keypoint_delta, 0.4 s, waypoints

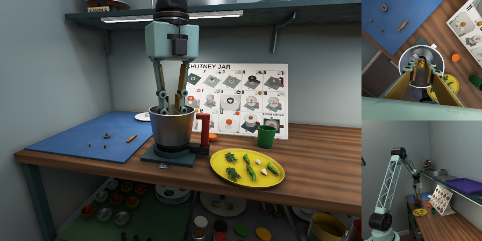R -24 152 500, 0 100 0, 91 0 41, 24. Camera 266, 0 30 95, 100 -1 0

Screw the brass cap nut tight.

R501500500504500528493500474
